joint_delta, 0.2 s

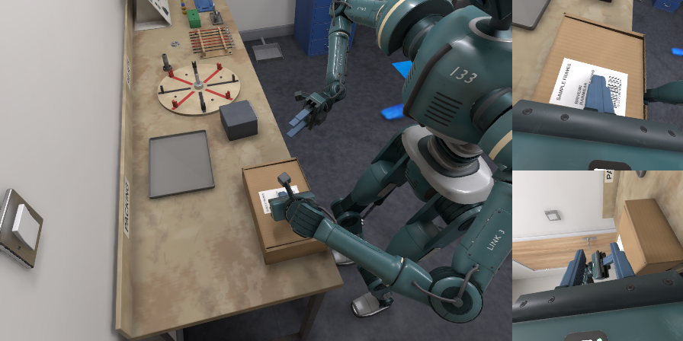R joints 21 77 -79 132 -82 -41 30, 368 -181 167, 84 54 -8, 2 -17 -98, 40. L joints 40 31 -57 93 -93 57 -52, 447 0 94, 1 -78 -63, -100 -1 0, 0. Torso joints 448. Base. Camera 628 501 849, -13 -62 -77, -97 23 -2

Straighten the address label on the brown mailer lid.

R509543507488424529596500 L499497496492498502498501 B500500500
